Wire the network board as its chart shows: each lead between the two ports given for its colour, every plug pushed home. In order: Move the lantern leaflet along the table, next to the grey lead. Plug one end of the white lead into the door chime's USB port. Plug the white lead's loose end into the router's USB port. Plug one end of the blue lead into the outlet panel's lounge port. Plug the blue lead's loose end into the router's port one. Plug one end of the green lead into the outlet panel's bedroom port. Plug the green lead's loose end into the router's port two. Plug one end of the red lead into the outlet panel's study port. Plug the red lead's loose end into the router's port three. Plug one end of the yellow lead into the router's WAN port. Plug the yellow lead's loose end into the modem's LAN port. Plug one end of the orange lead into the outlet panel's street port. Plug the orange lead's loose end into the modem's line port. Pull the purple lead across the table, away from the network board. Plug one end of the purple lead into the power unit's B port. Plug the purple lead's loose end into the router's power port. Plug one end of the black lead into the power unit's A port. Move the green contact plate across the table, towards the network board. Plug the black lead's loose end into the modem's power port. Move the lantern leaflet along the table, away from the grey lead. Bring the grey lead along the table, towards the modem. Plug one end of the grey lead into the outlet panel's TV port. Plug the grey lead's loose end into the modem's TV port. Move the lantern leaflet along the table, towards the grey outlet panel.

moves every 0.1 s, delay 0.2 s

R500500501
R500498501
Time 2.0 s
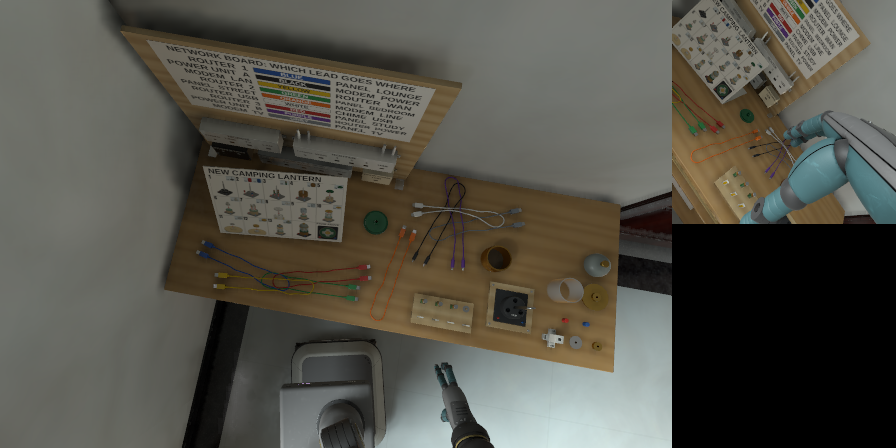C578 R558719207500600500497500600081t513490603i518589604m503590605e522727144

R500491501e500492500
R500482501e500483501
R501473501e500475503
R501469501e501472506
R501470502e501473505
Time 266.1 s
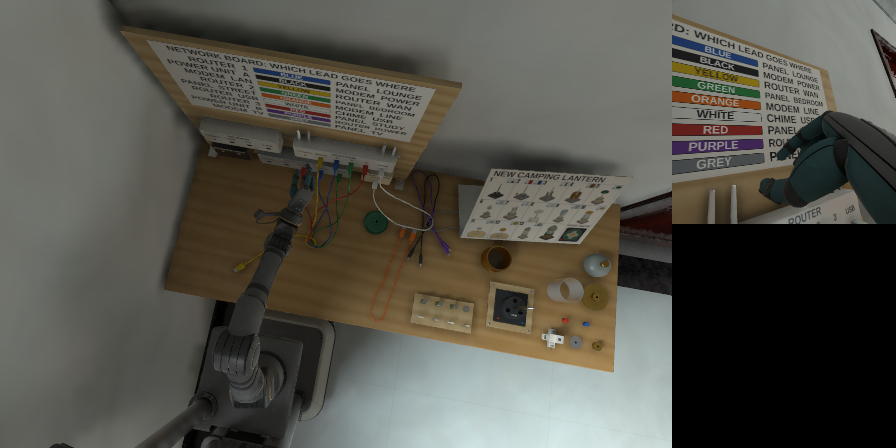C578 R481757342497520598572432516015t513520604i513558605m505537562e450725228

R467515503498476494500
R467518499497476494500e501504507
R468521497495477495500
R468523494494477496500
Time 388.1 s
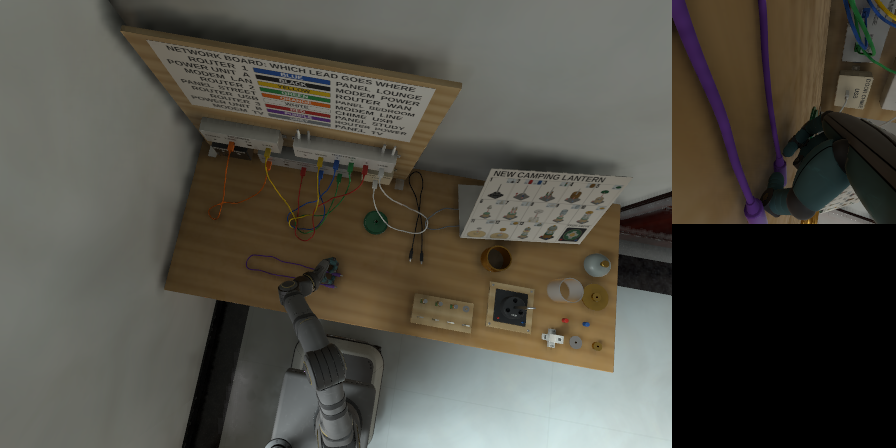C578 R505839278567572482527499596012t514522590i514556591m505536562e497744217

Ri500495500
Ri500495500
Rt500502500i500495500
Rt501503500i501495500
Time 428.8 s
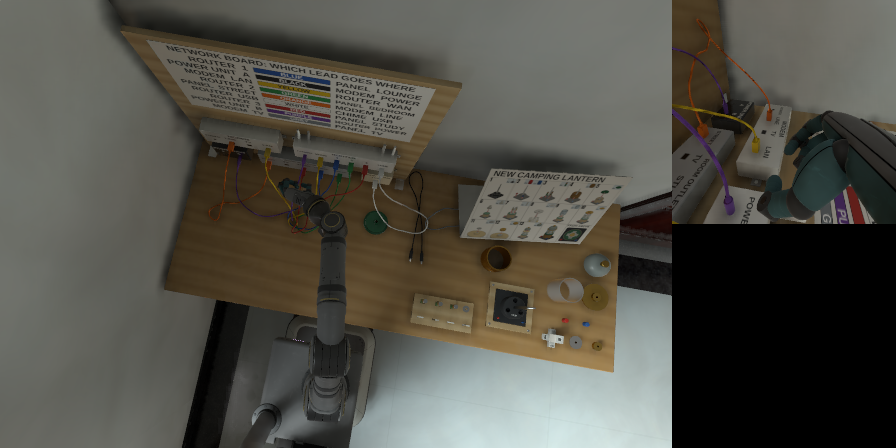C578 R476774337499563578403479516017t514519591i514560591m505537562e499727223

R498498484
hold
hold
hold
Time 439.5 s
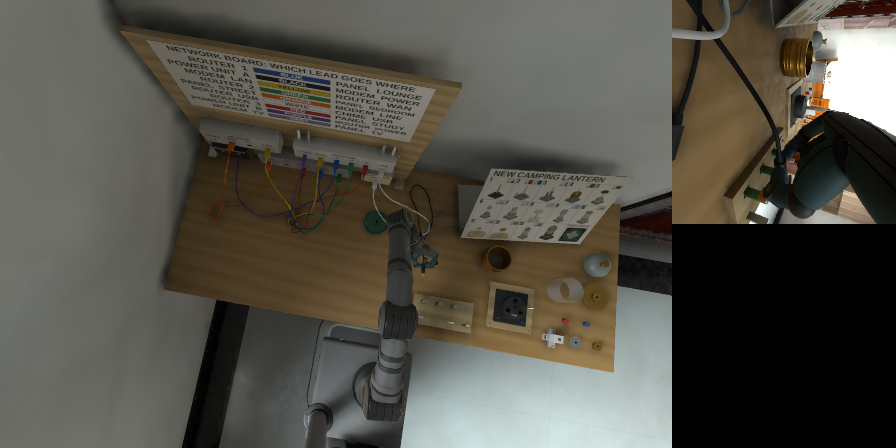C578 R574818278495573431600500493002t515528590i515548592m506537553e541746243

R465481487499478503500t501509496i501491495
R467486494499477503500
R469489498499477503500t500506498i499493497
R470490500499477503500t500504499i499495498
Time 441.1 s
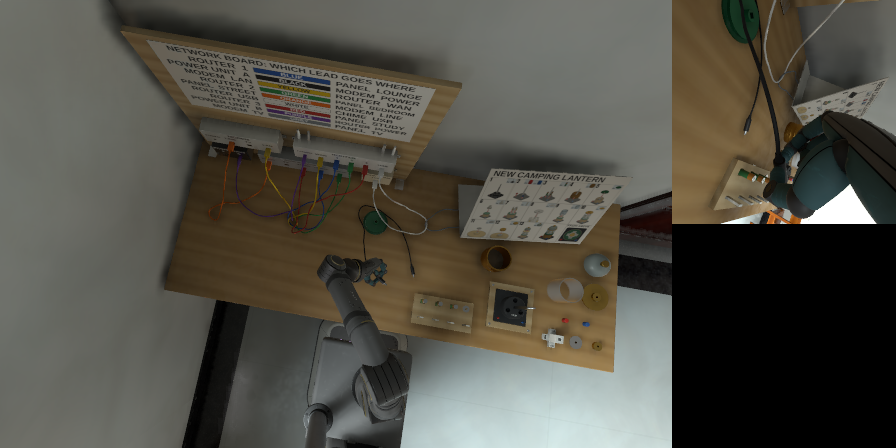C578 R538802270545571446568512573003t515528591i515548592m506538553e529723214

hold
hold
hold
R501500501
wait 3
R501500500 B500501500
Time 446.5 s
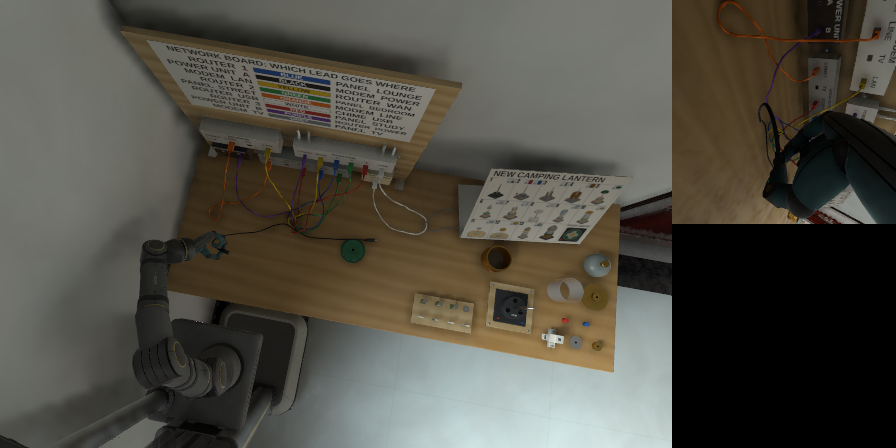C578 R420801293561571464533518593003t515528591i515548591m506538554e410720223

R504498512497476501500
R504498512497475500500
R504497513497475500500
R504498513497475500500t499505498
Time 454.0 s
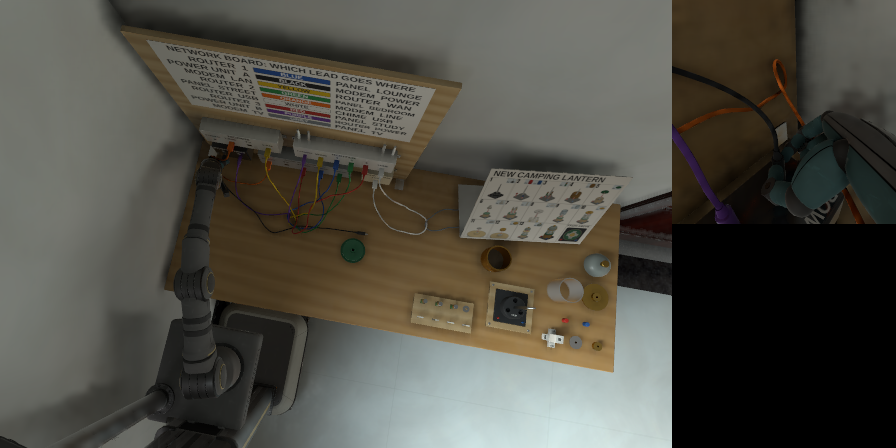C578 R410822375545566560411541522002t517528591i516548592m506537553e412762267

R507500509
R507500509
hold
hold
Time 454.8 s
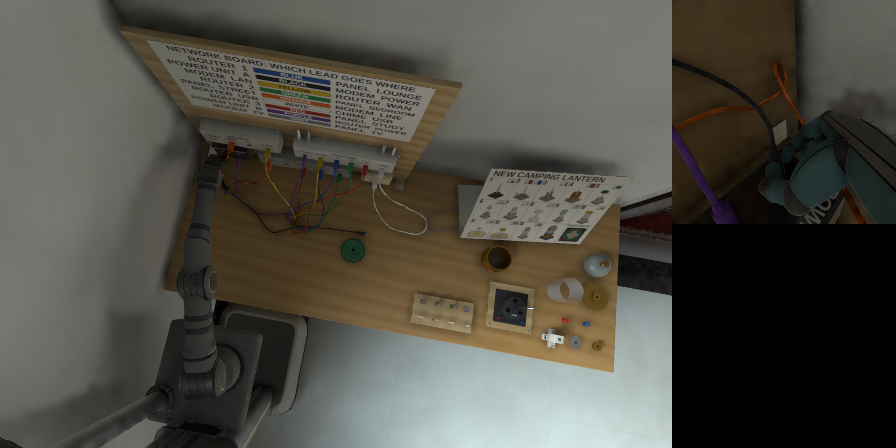C578 R410822376545567560411540521002t520528591i516547591m506537552e412766268

hold
R507498502
R508498504
R509499505
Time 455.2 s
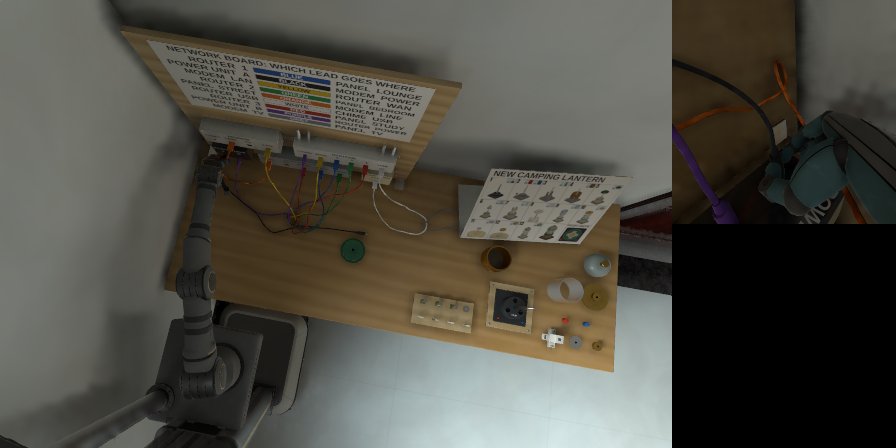C578 R410822376545566560411540521002t520528591i516547591m506537552e412765267

R509499507
R509499508
hold
hold
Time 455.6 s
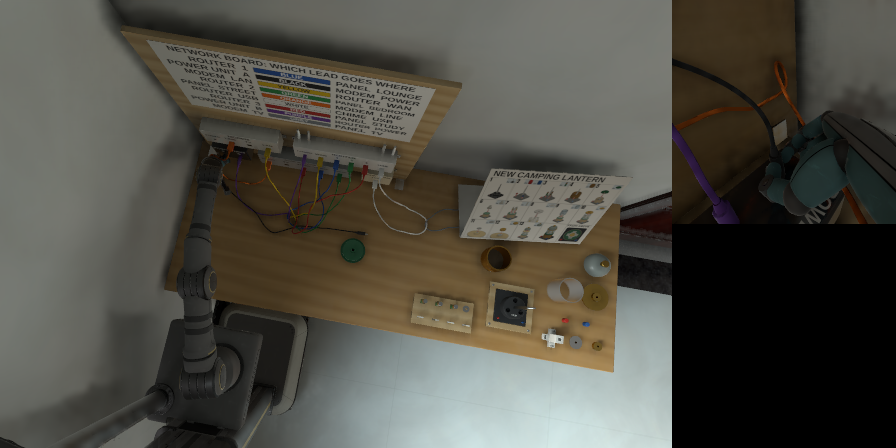C578 R410822376544567560411540521002t520528591i516547591m506537552e412766268

hold
hold
R505499503t498522486i505481486m500500501
R502499500500500500500t497511493i501492494m500499504
Rt495497500i499507500m500499508
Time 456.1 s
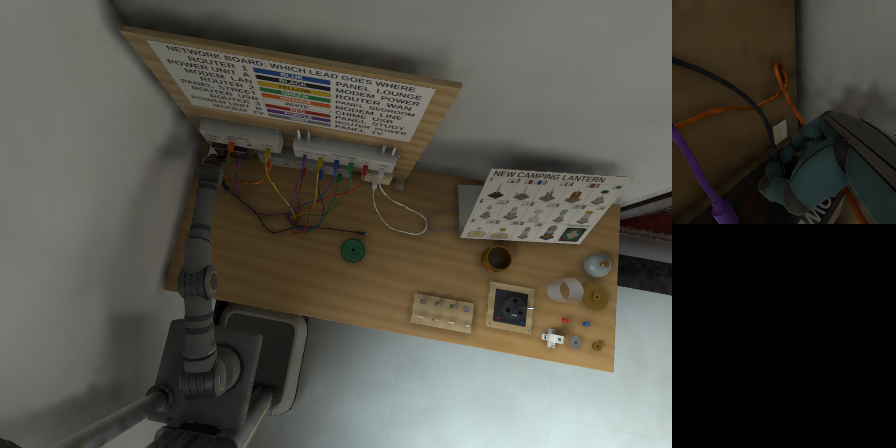C578 R410822376544567560411540521002t521528591i516548591m506537552e413767268

R502499498t495490500i499512500m500500507
R499495490t494488501i499513501m500500502
R496489477i499508501m500500503
R493478463t498497500i499502500e494441473
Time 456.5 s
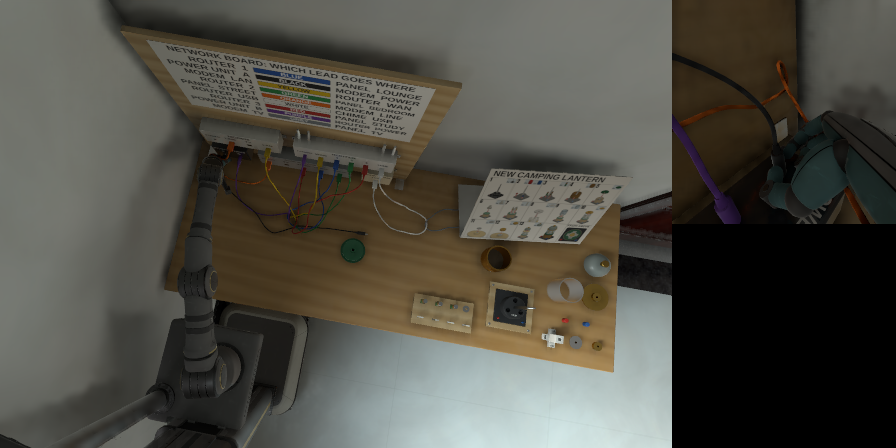C578 R411822376544567560411540521010t516524591i515556591m506537560e413765268

R492470454e494436464
R492464450t500501500i500499500e494439459
R493464452e496449459
R495474466
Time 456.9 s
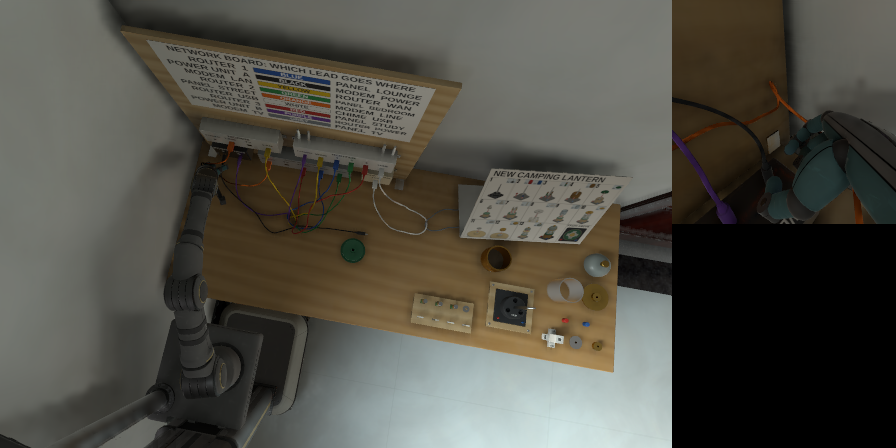C578 R408815365544566560411540521017t514518591i514560591m506536562e411749261

R498486482
hold
hold
hold
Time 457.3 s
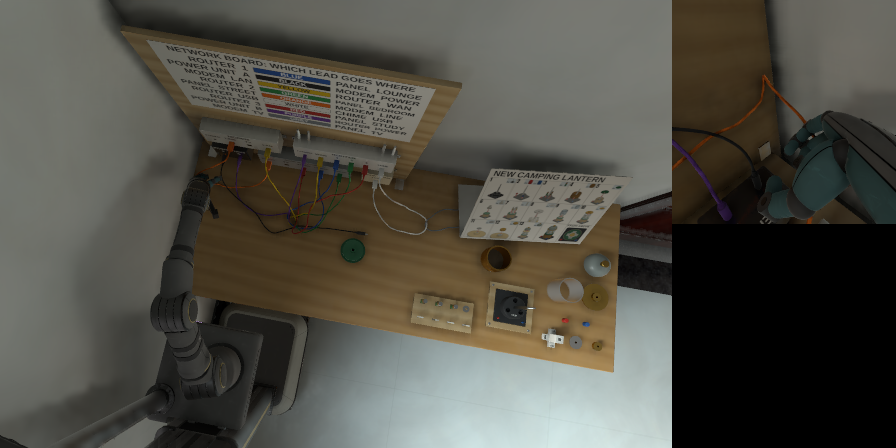C578 R406807354544566560411540521017t514519591i514560591m506536562e410736250

hold
hold
R496498478
R492497456
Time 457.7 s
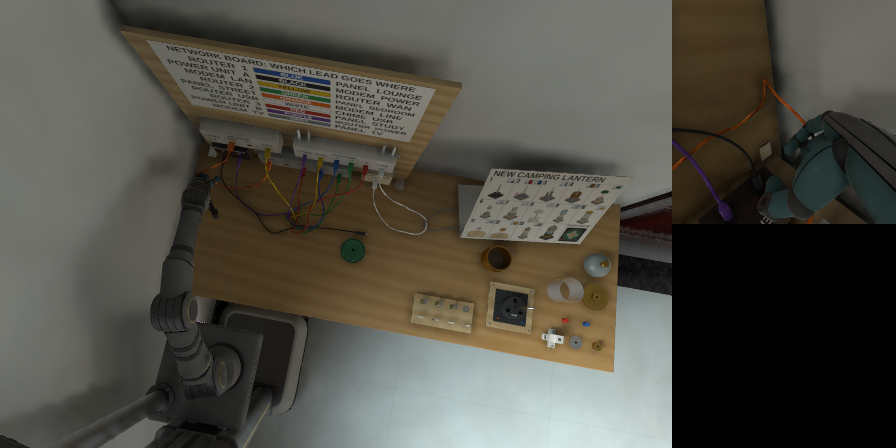C578 R406807354544567560411540521017t514519591i514560591m506536562e410736249

R488496436
R488495431
R489490432
R490482438
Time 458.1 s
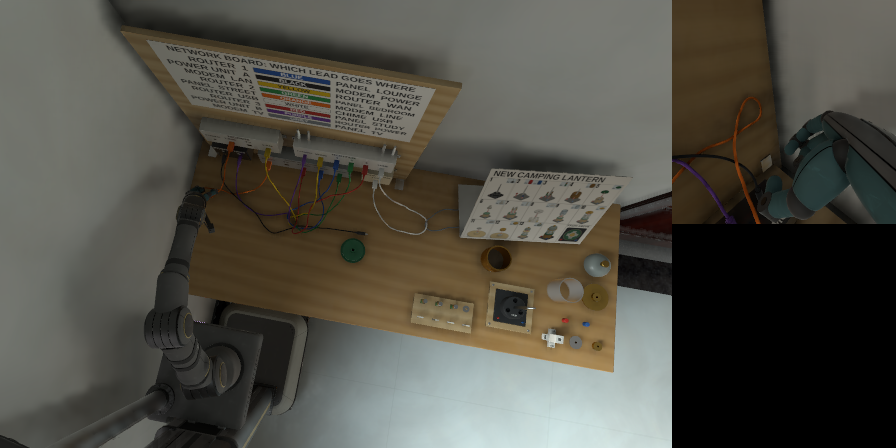C578 R403806340544566560411540521017t514519591i514560591m506536562e410729241

R494469458
R498462483499499500500
R504477516
R508500540500498500500
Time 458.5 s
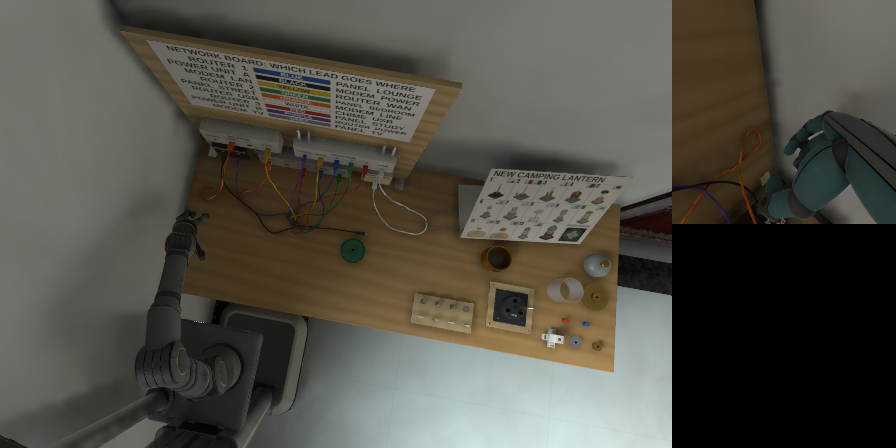C578 R400799322544566561411540521017t514519591i514560591m506536562e411720223

R512522556
R512531561501498500500
R512533561501498500500
R512534560501498500500e501538557
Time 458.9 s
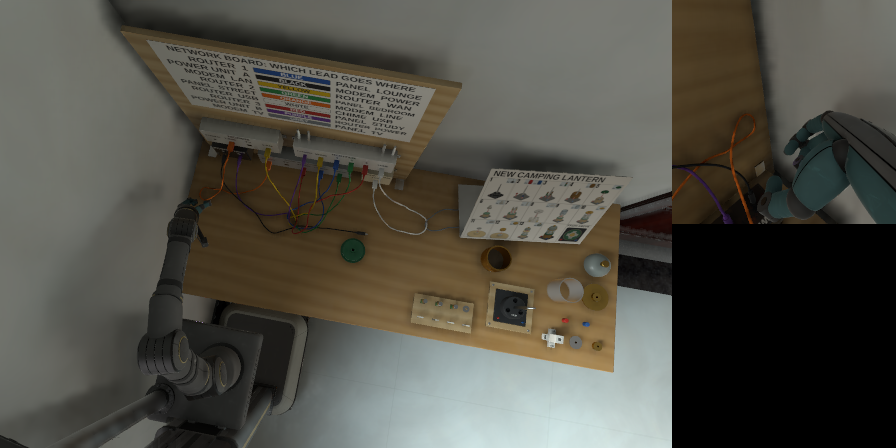C578 R402799334543566561411541519017t514519591i514560591m506536562e411722229

R512534560501498500500e501544555
R512534559
R510530553
R508525543
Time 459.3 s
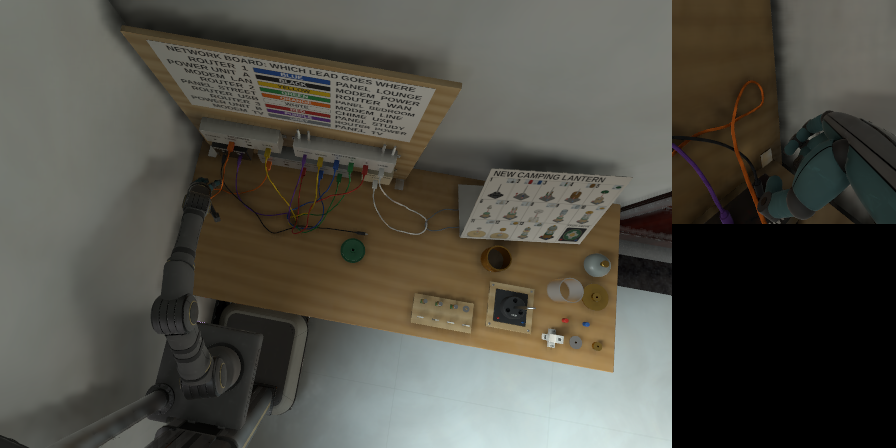C578 R406810354542566562410541517017t514519591i514560591m506536562e411734248

R506515527
hold
R502502504
hold
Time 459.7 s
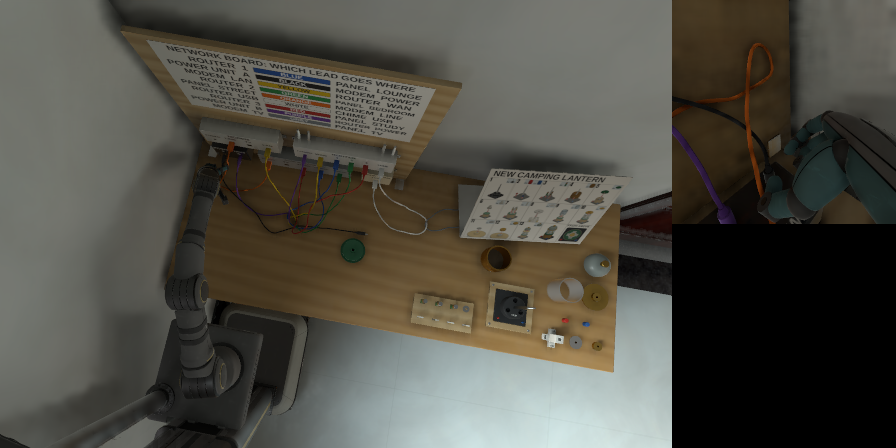C578 R409818367542566562410541517017t514519591i514560591m506536562e412750261

Rt500500499
hold
R501502503t501505500i501495500
R501505509
R502509513
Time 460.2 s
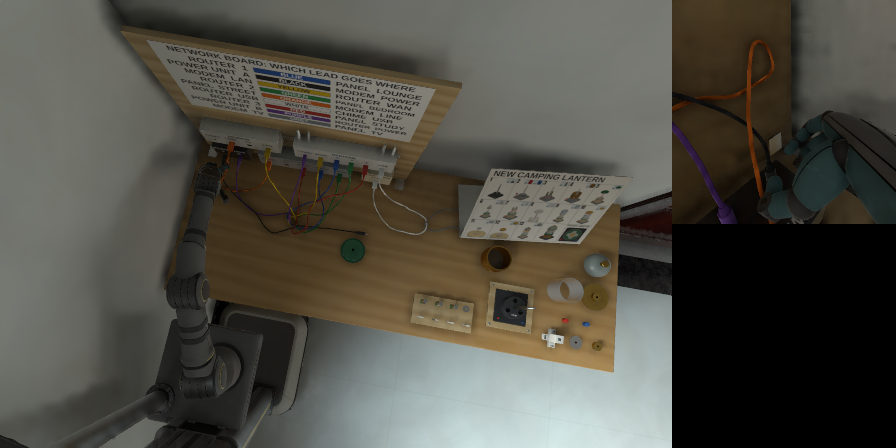C578 R409818368542566562410541517017t514519590i514560591m506536562e412751262

R503510515t500502500i499500500
R503510513t500503498i500495498m500500499
R502509511t500499500i500499500m499500500
R501507507t500502499i500497499
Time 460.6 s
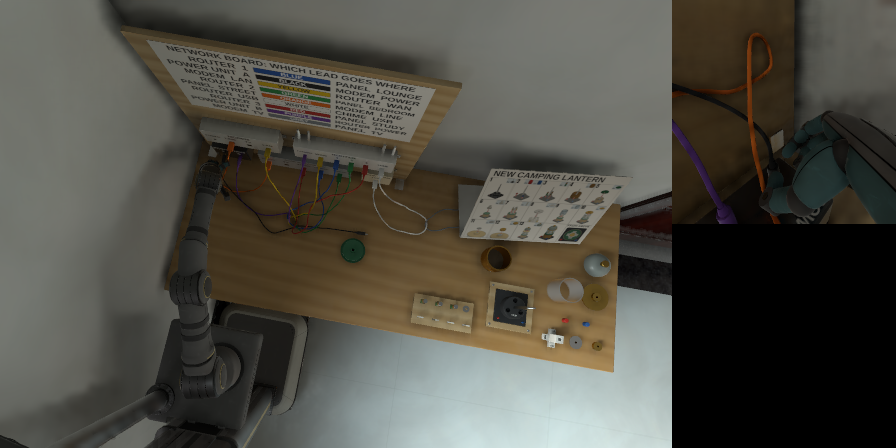C578 R409820371542566562410541517010t514523591i515555591m506536562e412756264

R501505504t501501501i500502501m500500501
Rt501502500
hold
hold
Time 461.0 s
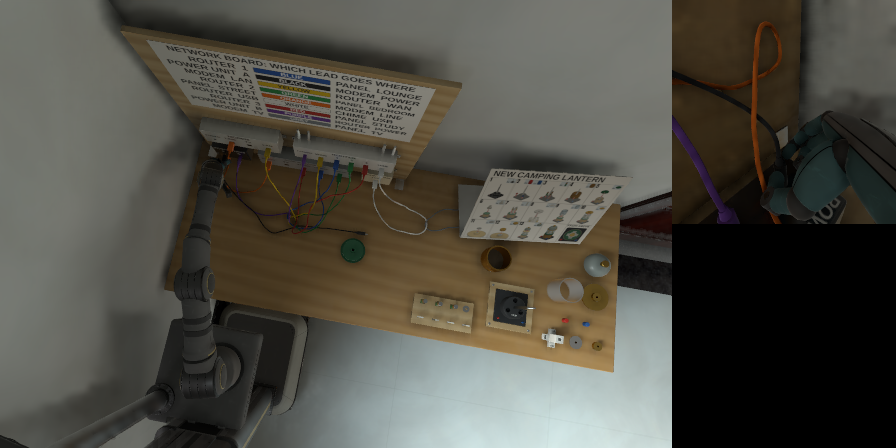C578 R410823374542566562410541517009t514523590i515553591m505536562e412761266

hold
Rt500504500i500497500
Rt500505500i500495500
Rt500501500
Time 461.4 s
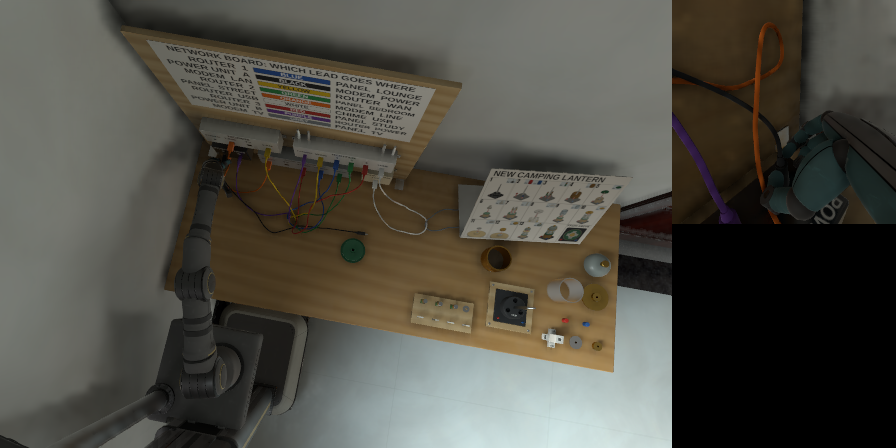C578 R410823374542566562410541517010t514523591i515555592m505536562e412761267

Rt500499499i500495500
Ri501495500
Ri501495500
Ri501495500
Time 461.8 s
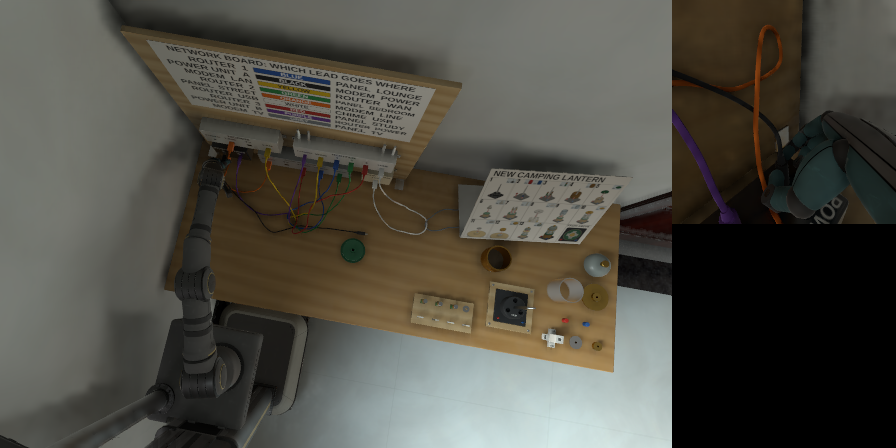C578 R410823374542566563410541517006t514524591i515550592m505536562e412761266

Ri500495499
Rt501504499i501497498
R501499500t502511496i502491494m500500498
Rt502517492i503486490m500500497
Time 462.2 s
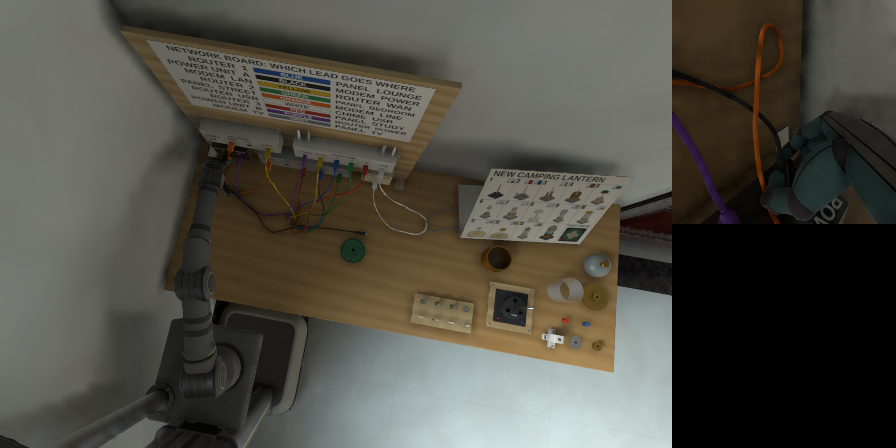C578 R410823374542566563410541517005t514523590i516545592m505536562e412761267

Rt502518491i503485489
Ri504484489m500500497
Rm500500497
Rt502516493i503485490
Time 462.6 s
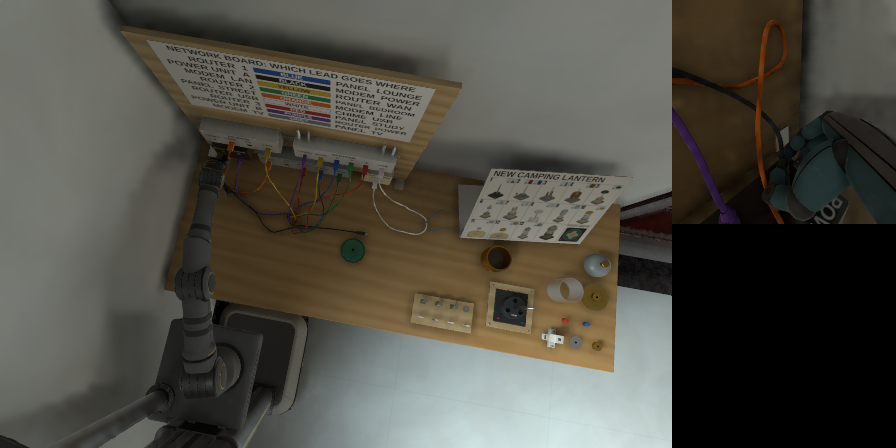C578 R410823374542566562410541517002t515526590i516544592m506536560e412761266

Rt501511495i502489493m500500497
Rt501509496i502491494
Rt501509497i501491495m500500497
R501500501t501510496i501490494
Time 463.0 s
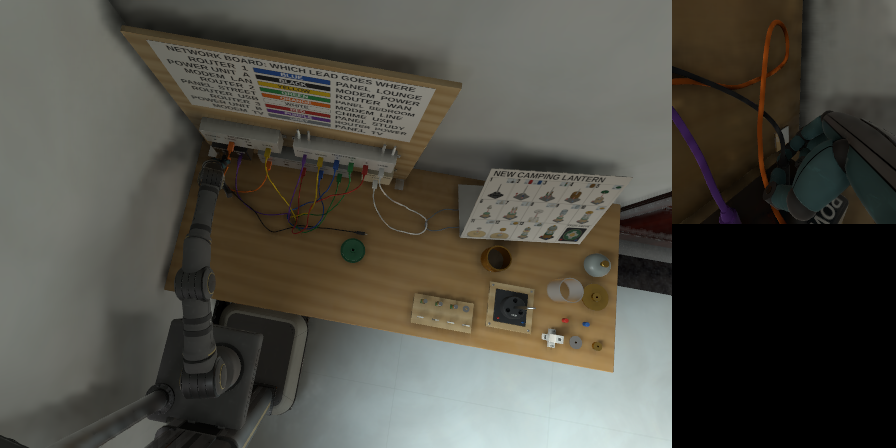C578 R410823374542566562410541517001t514527590i516544592m506536557e412761266

R501500502t502511495i502489493m500501498
R502501504t502513494i501487491
R503500505t502515493i502486490
R504500506t502516492i504485489
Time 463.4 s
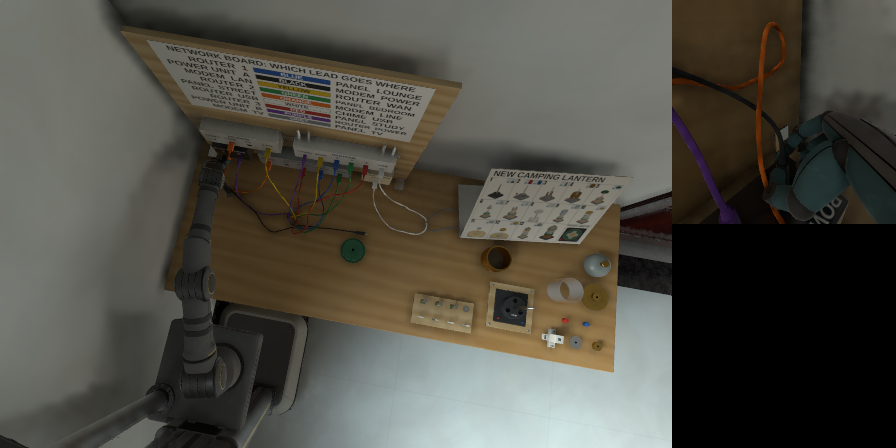C578 R410823374542566563410541517001t514526590i517544592m506537554e412762267

R504500507t502518491i504483488
R505500508i504484488
R505500509
R505500509t501516493
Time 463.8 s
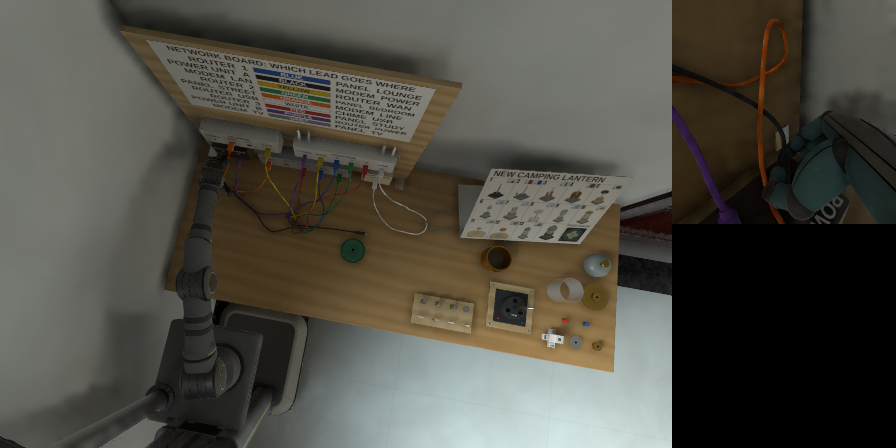C578 R410823375542566562410541517001t516527589i516544592m506537553e413764267

Rt501515494i503487491
R502499504t501515493i503487490
hold
Rt501516492i503486488
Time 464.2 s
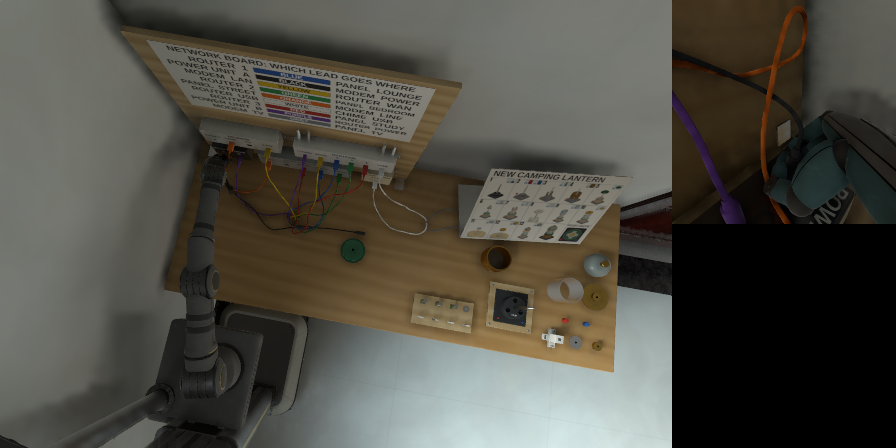C578 R411823377542566562410541517000t516531588i517539590m506538552e413768268

R500499501
hold
Rt501516491
hold
R500499500t501513492i503488489
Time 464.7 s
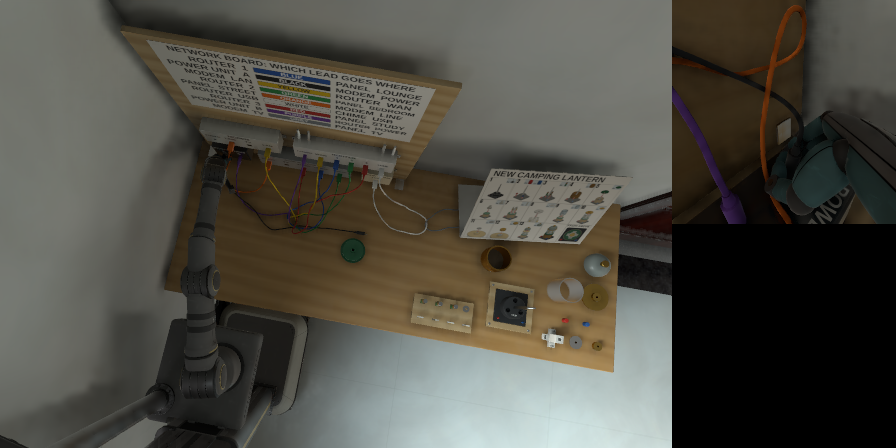C578 R411823377542566563410541517000t516532589i517539591m506538553e413769269

R502499500t499503499i500500496m500498503
Rt498492501i498515500m500499505
R502499500t498488501i497520501m500500508
R500497494t498486501i498519501m500500508
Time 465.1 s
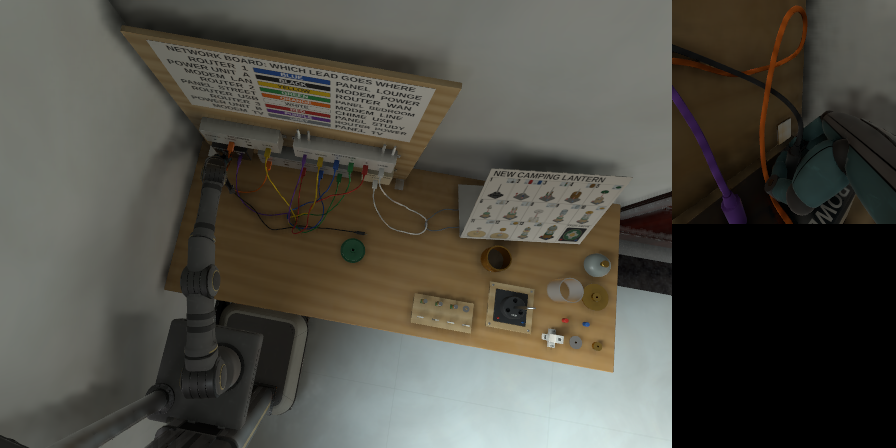C578 R412824377542566563410541517000t516532589i516541591m506536554e414768269

R498494483t499489500i499510500
R495484470t500496501i500503500
R492474458i500499500
R492466451t500502500
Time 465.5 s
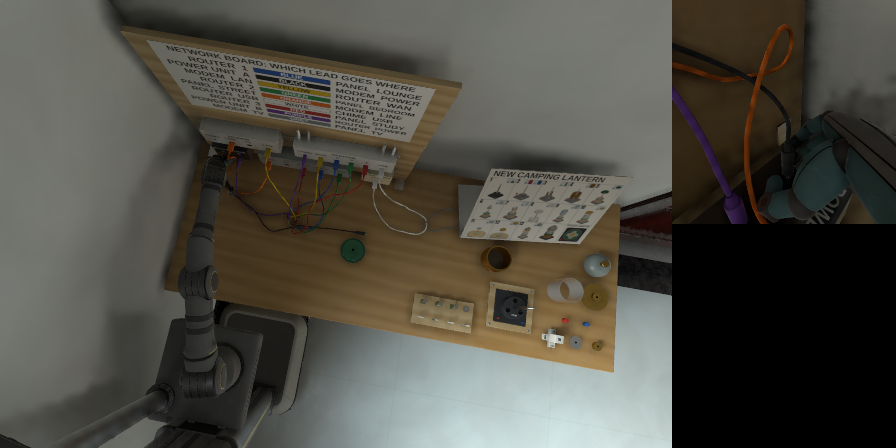C578 R411822375542566563410541517018t514518590i514561591m506536562e413764267

R492463449
R494468458
R496480475
hold
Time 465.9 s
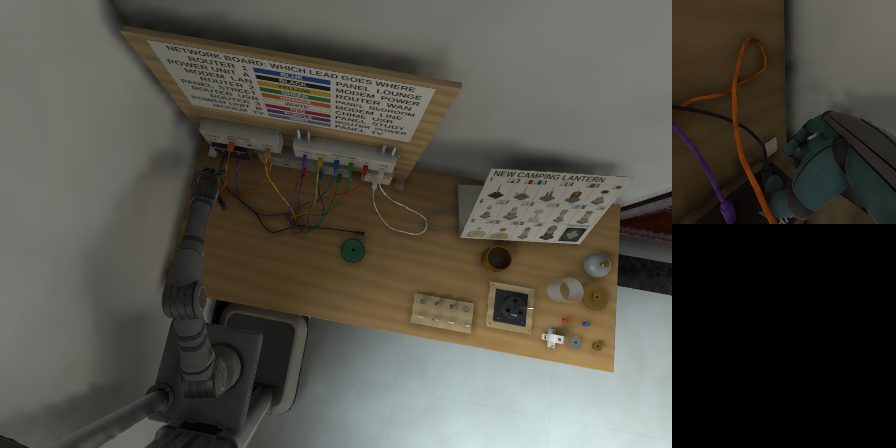C578 R408812360542565563410541518017t514519590i514560591m506536562e413743256

R501498498
hold
hold
R502507510501500508500
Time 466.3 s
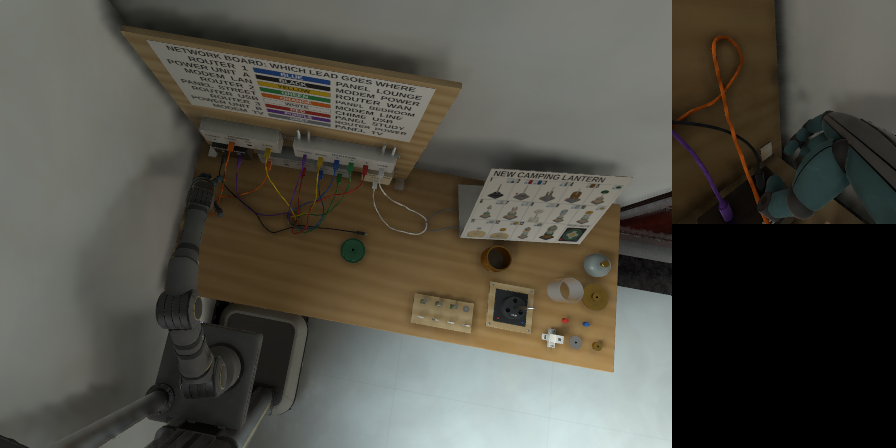C578 R408809355542566563410541517016t514519590i514560591m506536562e413737251

R503514520503500516500e521519517
R505519528504500522500
R505519529504500523500
R505516525504500520500
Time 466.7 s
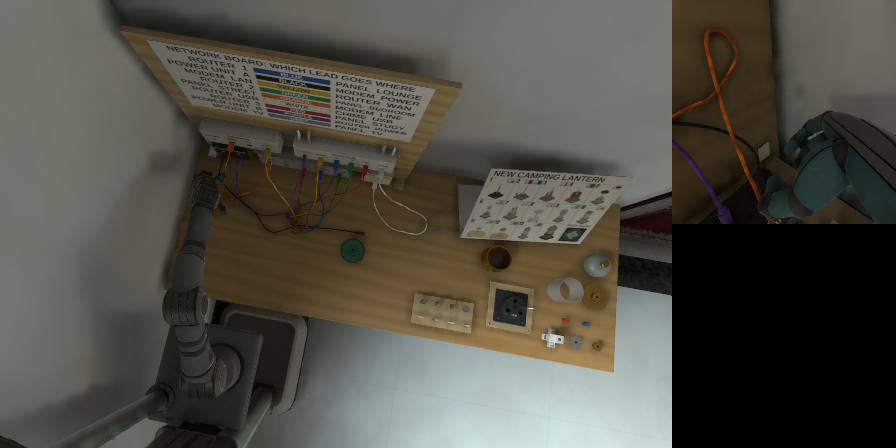C578 R408811359535569564407531518016t514519590i514560591m506536562e415739253

R505513520504500516500
R503508512503500510500
hold
hold
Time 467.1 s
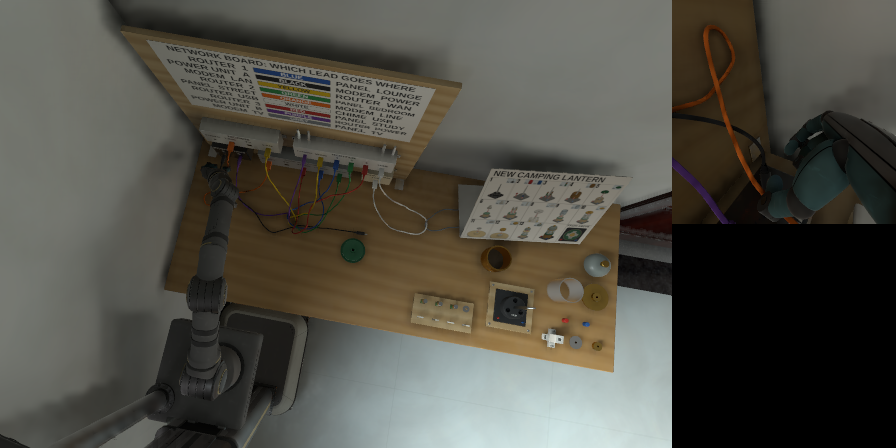C578 R409817367520572566402510519016t514519590i514560591m506536562e424749260

hold
hold
R502503506t500502500i500499500
R503506511t500503499i500496499m500500499
R503509515t500501500i500498500m499500500
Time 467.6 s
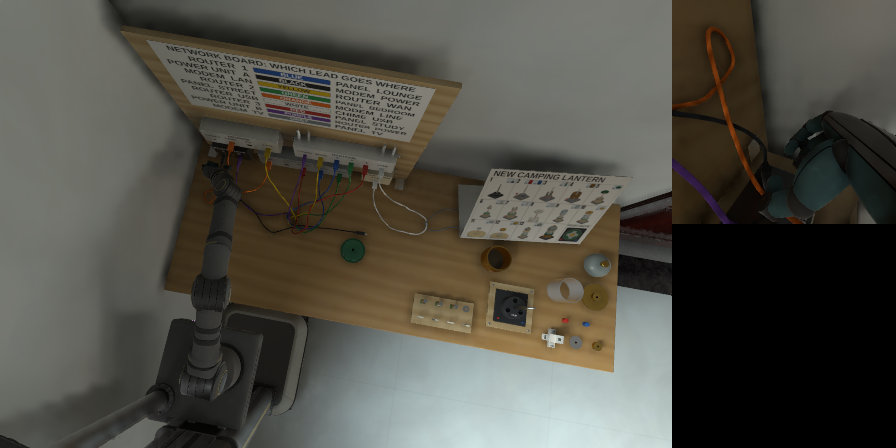C578 R409817368518572567402507519016t514519590i514560591m506536562e426751261

R503509513t500502499i500497499
R502508511t501509498i502491497m500500498
R502508508t500501500i500499500m500501500
R501505506t501505499i501495499m500500499
